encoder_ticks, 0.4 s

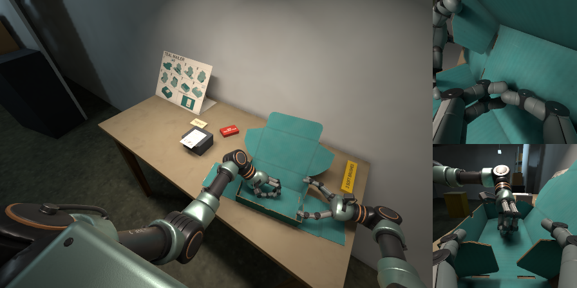R joints 36 10 35 91 -98 -23, 556 -110 89, -2 100 -9, 100 3 5, 126, tips 0 -68 146, 12 62 147, -12 94 134. L joints 24 -9 66 41 -82 -66, 560 -18 22, 9 -76 -64, -37 57 -73, 0, tips 0 4 128, 12 -4 131, -12 -4 130. Torso joints 779. Base. Camera 120 35 693, 63 30 -71, 43 -90 0
2452,2164,2444,3079,936,1785,126,0,-68,146,12,62,147,-12,94,134,2320,1942,2795,2515,1117,1300,0,0,4,128,12,-4,131,-12,-4,130,779,0,0,2048

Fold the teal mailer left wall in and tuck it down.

2465,2163,2408,3072,935,1771,126,0,-69,146,12,64,147,-12,88,137,2316,1952,2759,2557,1142,1264,0,0,5,128,12,-3,130,-12,-3,129,778,0,0,2048
